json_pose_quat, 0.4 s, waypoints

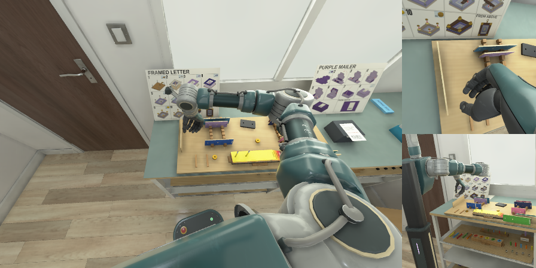R 506 -81 936, -18 42 -89, 52 -72 -45, 14, tips 15 32 124, 21 61 125, 4 61 125, -12 62 122, -28 63 109. Base. Head -18 56. Camera 121 -26 1466, 53 -17 -83, -31 -95 0
{"arm": {"position": [0.506, -0.081, 0.936], "rotation": [0.235, -0.928, -0.289, 0.025], "gripper": 0.014, "thumb": [0.015, 0.032, 0.124], "index": [0.021, 0.061, 0.125], "middle": [0.004, 0.061, 0.125], "ring": [-0.012, 0.062, 0.122], "little": [-0.028, 0.063, 0.109]}, "base": [0.000, 0.000, 0.000], "head": [-0.319, 0.977]}

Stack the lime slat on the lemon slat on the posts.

{"arm": {"position": [0.533, -0.066, 0.928], "rotation": [0.097, -0.986, -0.138, -0.009]}}
